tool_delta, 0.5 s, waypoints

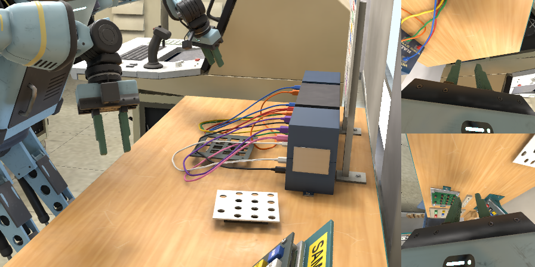R -158 351 934, 18 87 -47, 94 -1 35, 33. L 51 351 1736, 38 86 33, -65 0 76, 33. Base. Camera 528, 0 33 94, 100 0 0

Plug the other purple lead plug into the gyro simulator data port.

done
